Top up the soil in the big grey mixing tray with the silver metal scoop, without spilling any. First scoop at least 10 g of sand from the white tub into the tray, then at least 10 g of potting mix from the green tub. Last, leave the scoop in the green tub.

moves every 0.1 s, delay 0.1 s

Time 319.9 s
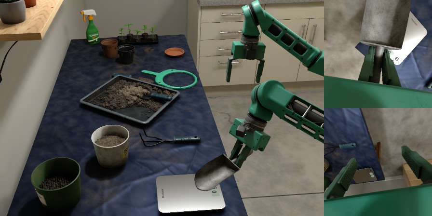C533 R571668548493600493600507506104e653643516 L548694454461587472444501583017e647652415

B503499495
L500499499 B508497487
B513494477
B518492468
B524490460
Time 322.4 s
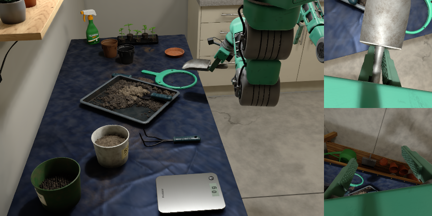C533 R643668653490599502557507418104e658643566 L550694624455587519541501591017e569652520

B506498490
hold
hold
hold
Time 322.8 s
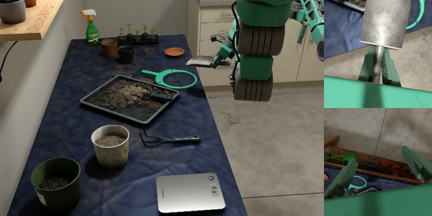C533 R646668654490599502555507417104e659643567 L552694627456587520543501590017e568652522

hold
hold
hold
L495498493500496500500
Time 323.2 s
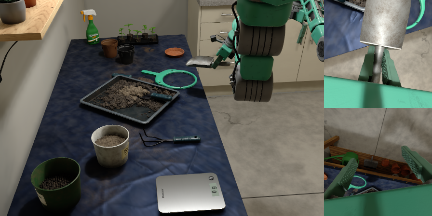C533 R646668655490600502555507417104e659643567 L552694627456587520543501590017e568652522

L488496485499490499500
L478494475498484499500
L471492469497479499500
L467492465497476498500
